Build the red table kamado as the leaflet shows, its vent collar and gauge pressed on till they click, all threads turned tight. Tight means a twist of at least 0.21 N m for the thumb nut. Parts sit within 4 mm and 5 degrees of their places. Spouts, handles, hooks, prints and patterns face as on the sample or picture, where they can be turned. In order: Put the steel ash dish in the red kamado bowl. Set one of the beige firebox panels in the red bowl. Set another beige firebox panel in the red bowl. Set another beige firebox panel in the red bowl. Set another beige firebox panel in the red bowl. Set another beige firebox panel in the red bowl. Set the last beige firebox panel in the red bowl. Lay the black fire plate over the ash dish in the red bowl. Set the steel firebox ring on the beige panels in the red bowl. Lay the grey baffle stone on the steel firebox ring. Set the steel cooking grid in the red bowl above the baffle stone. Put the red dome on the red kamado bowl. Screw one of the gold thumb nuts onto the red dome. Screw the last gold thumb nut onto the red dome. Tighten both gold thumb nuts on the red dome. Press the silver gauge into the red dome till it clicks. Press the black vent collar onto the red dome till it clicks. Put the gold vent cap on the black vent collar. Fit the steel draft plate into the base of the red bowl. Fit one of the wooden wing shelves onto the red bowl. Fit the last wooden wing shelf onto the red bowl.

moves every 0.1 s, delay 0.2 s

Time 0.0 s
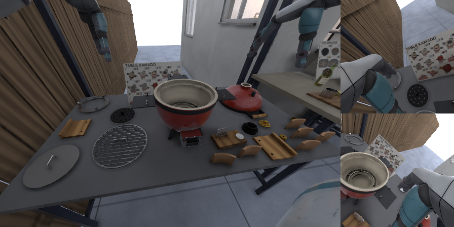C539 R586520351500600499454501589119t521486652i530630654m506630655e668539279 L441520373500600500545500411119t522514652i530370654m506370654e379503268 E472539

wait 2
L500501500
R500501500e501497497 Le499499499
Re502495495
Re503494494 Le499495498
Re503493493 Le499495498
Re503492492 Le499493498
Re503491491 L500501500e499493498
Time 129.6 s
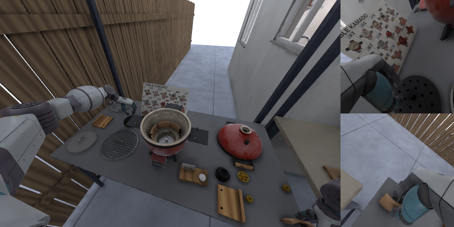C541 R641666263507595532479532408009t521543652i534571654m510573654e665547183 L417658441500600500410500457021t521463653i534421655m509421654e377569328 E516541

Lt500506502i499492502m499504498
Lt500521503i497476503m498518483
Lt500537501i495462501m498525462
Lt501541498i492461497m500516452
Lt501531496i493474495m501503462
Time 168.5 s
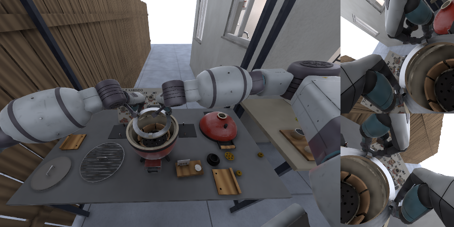C541 R499602375523594526449490585000t521544653i524573654m509556579e616540339 L456601376476594525451511413002t522459653i525429655m509444578e361557273 E479541

R499466501e500484500 L501466502e501480505
R499488502e499492501 L501488503e501491503
R498518502499500500500e497507502 L501518504499501500500e502509501
R498539502e496518503 L501540503e502522499
R498543503e496519502 L501543504e502522497
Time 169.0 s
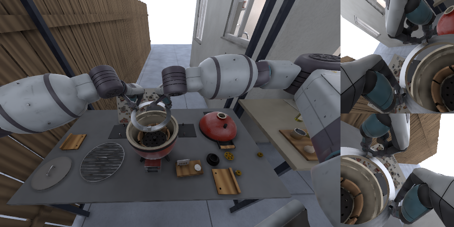C541 R499593377523594526449489585000t521544653i524573654m509556579e616535340 L455591377476594525451511413002t522459653i525429655m509444578e361551275 E479541

R498545501500500500500e495520502 L501546501e503524497
R499544500e495520502 L502544500e503524497
R499544499500500500500e495521502 L502543500e504524497
R499541499e495519501 L502540501e504522497
R498532500e495515501 L501532501e504517497
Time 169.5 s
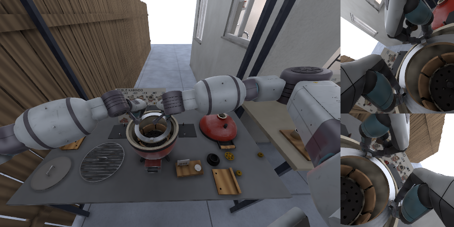C541 R499616377524594525450490586000t521544653i524573654m509556579e614545340 L456614377477594525451511414002t522459653i525429654m509444578e362563272 E479541

R498522500e496510501 L501523500e503512498
R498510500 L501511500
L502504500
hold
R499500500
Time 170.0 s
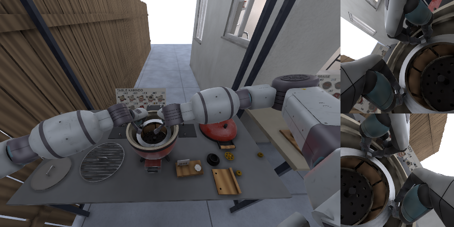C541 R499628377524594525450490586000t521544653i524573654m509556579e613551341 L455627377477594525451511414002t522459653i525429654m509444578e363571271 E479541

R499501500499500500500 L502501501499501500500
R498502500498500500500 L501502501497501500500
R498503500496501500500 L501503502496501500500
R498504500495501501500 L502503502495501500500
R499504500494501501500 L502504502494502500500
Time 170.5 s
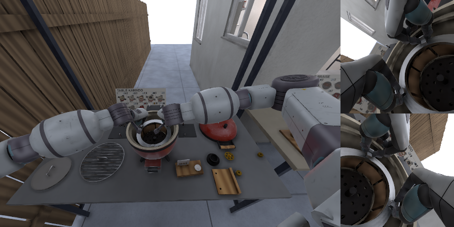C541 R499629377523594523450491586000t521544653i524573654m509556579e613552341 L455628377477594523450509414002t522459653i525429655m509444578e364571271 E479541

R499504500495500500500 L502504502494502500500
R499504500496500500500 L502504502496501500500
R498505500t506534485 L502504502
R498504500 L502504501
R498504500499500500500 L501504501499501500500
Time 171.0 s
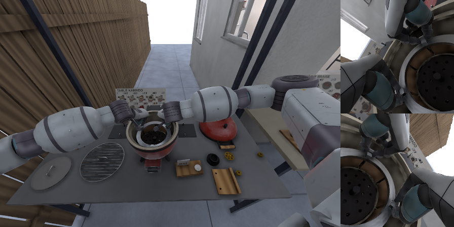C541 R499632376523596515451498587000t521544653i524573654m509556579e612552341 L455630378477596516449502414002t522459653i525430654m509444578e365569274 E479541

R498504500 L502504501
R498505500 L502505501
R499505500 L502505501
hold
R500499500 L501499500500500500500
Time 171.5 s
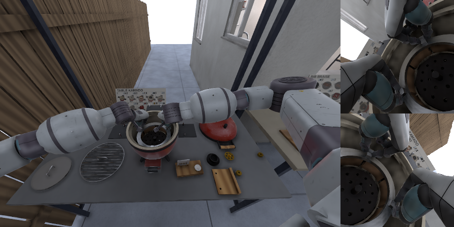C541 R499635376523596515452498588000t522544653i524573654m509556579e612553341 L455633378477596516449502414002t522459653i525430654m509444578e366571274 E479541

R499499500
hold
hold
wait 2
Rt503523492i503479492 L502501501t503477492i504521491
Rt501505499i501495499 Lt501495499i501505499
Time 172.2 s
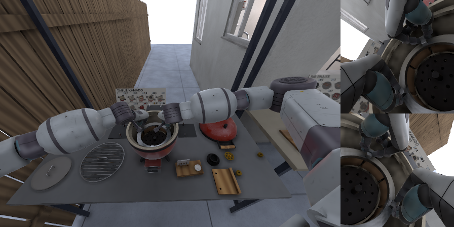C541 R499634376523596515452498587000t522544653i524573654m509556579e612554341 L455633378477596516449502414002t522459653i525429654m509444578e366571274 E479541

Rt500499500i500501500 Lt500501500i499500500
R498500500 Li499499500
Rt500500499 Lt500500499
Ri500501500 L500500501i500499500
Rt501498500i500504500 Lt501502500i500496500
Rt501493500i499508500m500498504 Lt501505500i499491499m500501505
Rt501493500i499506500m500497506 Lt500506500i499492500
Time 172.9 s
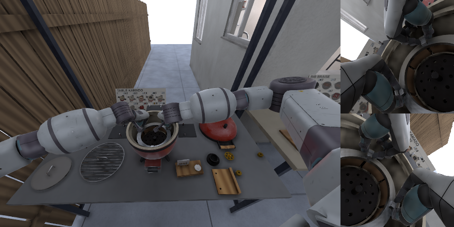C541 R498634376523596514451498587005t521540653i524575654m509556579e612554341 L456633378477596516449502414006t522462653i524427655m509444578e366571274 E479541

Rt500496500m500499509 Lt499503500m500502509
Ri500500501m500500507 Lt499499500m499501509
Rt499501500i500499500m500500505 Lm500502505
Ri500499500m500500503 Lm500500503
Rm500500503 Lm500499502
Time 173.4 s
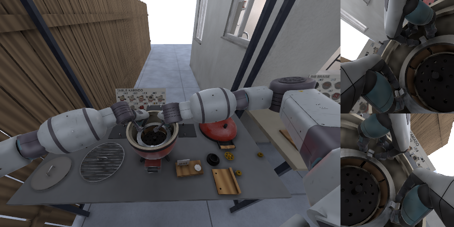C541 R498634376523596514451499587014t522534653i523582655m509554588e612554341 L456633378477596516449502414014t522467653i523419655m509447588e366571274 E479541

R500498500 L500498500
R500491500m500501502 L500491500m500499502
R500482500t500497500i499503500 L500482500
R501472500t500494500i499506500 L500473500499498500500
R502464501t500491500i499509500e506482499 L497467499499496500500e497482504
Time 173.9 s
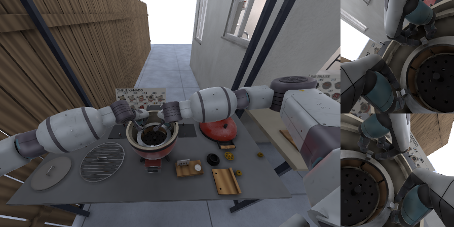C541 R498632376523596514451498587013t521535653i523581655m509554592e612553341 L456630378477596516449502414013t521466653i523419655m509446592e366571274 E479541

R506458505e509478497 L491466497500495500500e494481499
R512460510e515480493 L486471495500494500500e492484495
R524471519500500500500e525486486 L487480495499495499500
R534484527e529491482 L491488497499497499500
R539492531e530494480 L496495499
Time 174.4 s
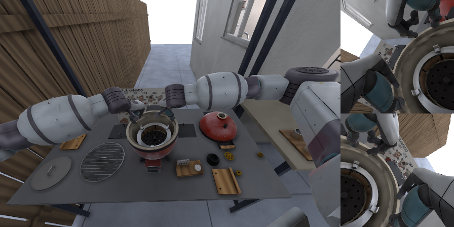C541 R502613379523596515451498587027t521526653i522591655m509554593e617544339 L452614377476596514456502410013t521466653i523419655m509446593e363562274 E479541

R540497532e527497480 L500498500500499501500
R539499532e526498480
R539499531e523498481
R539500530e521498482 L499501500
R537500530e518499484
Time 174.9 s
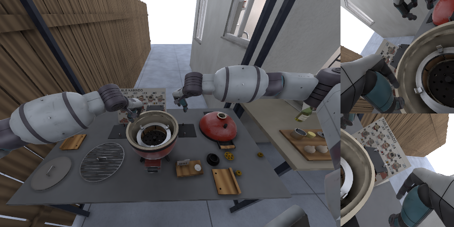C541 R523610396523596514451499587027t521525653i522591655m509554593e631541328 L450612376476596512458501409013t521466653i523419655m509446593e362560273 E479541

R534500528e514499487
R529500523
R521500516
R512500510
R505500504
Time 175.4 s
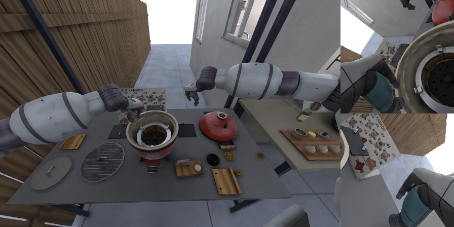C541 R541609410523596514451499587027t521525653i522591655m509554593e640540320 L450612376476596512458501409013t521466653i523419655m509446593e362561273 E479541

hold
R500500500
hold
Li500499500
Lt500507502i500490502m499500508
Lt499523503i503474503m498495529
Lt500538501i507462500m497458555
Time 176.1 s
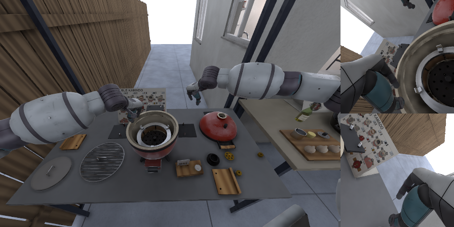C541 R544609411523596515451498587027t521525653i522591655m509554593e641541319 L450612376476596512458501409013t521466653i523418655m509446593e362560273 E479541

Lt500539497i509466497m501429550
Li506478496m502434527
Lt500512497i504490497m502465504
Lm501487500
hold
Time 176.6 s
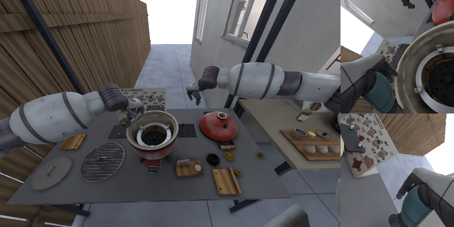C541 R544609411523596515451498587027t521525653i522591655m509554593e641541319 L450612376476596512458501409111t521509653i532373655m508383655e362560273 E479541

L499500499500499500500t500498501i500501500m500505501
L495499495500497499500t500495501i500503499m500510500
L489497489499493499500t500491501i500505499m500511500
L481495482499489499500t500489501i501507499m500510500
L476494477500486499500t500489501i501508500m500510500
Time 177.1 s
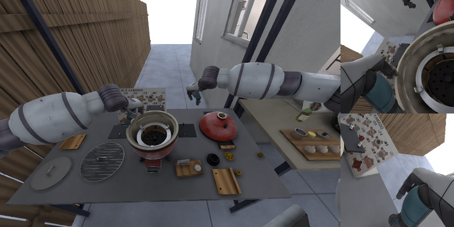C541 R544609411523596515451498587027t521525653i522591655m509554593e641541319 L449612375476596512460501409114t521511652i533377656m509377655e361561272 E479541

L472494474499483498500t500494499i500509500m500510500e485497478
L471494472499482498500t500496499i500510500m500511500e485495477
L471493473499481498500t500494499i500510499m500511499e486496477
L470495474499481498500t500491500i500510500m500511500e487498477
L468498476499482499500t500490500i500510500m500511500e488498477
